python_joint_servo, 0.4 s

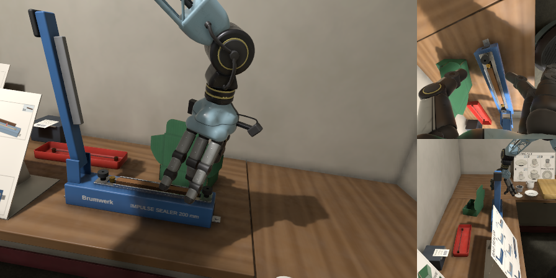R joints -22 40 -50 105 53 52 128, 729 -123 159, 17 12 -98, -99 4 -16, 84, tips 0 -55 176, 30 123 159, 0 52 178, -30 123 158. Torso joints 474. Camera 201 -344 437, 87 36 -34, 43 -90 12
arm.servo_j([-0.391, 0.695, -0.870, 1.837, 0.919, 0.907, 2.228])
arm.gripper.move(0.084)
arm.move_thumb(0.000, -0.055, 0.176)
arm.move_index(0.030, 0.123, 0.159)
arm.move_middle(0.000, 0.052, 0.178)
arm.move_ring(-0.030, 0.123, 0.158)
torso.move(0.474)

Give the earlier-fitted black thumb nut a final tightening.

arm.servo_j([-0.494, 0.572, -0.878, 2.010, 0.949, 0.610, 1.970])
arm.gripper.move(0.090)
arm.move_thumb(0.000, -0.057, 0.176)
arm.move_index(0.030, 0.125, 0.157)
arm.move_middle(0.000, 0.055, 0.178)
arm.move_ring(-0.030, 0.125, 0.156)
